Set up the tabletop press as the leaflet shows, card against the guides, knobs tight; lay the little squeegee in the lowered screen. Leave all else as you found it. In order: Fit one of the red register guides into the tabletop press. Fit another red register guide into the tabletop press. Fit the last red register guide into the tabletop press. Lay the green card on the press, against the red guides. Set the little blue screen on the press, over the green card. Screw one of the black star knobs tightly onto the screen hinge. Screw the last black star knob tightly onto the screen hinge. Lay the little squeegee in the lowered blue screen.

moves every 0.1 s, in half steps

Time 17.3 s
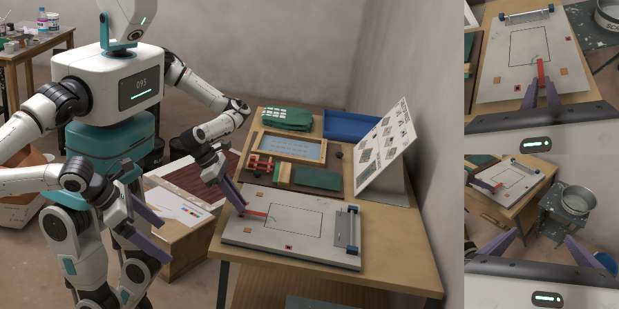C526 R474682497569571516523500403128e356654501 L526709583563576486479500402019e516663660

L499520498499502503500e504494505
L500522500e506490504
L500522500501502502500e504490500
L500524500e504492498
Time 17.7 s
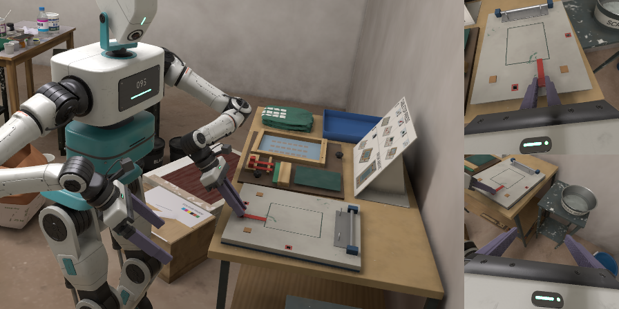C526 R474682497569571516523500403128e356654501 L526714583562577485477500403019e517661660

L498524501502500504500e504494498
L498522501
L498520501
L498512501500500504500e501498502
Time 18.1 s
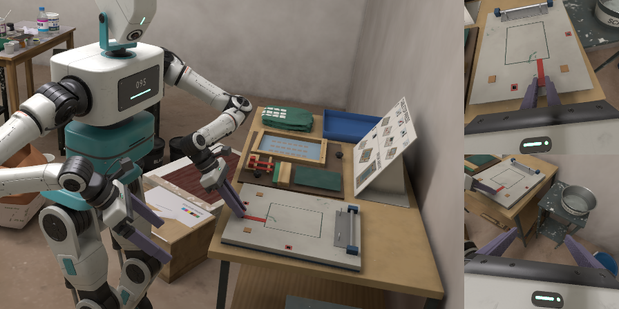C526 R474682497569571516523500403128e356654501 L526714583562577486477500403019e518660660

L499504503499500503500e504488500
L499502503
hold
L500502500
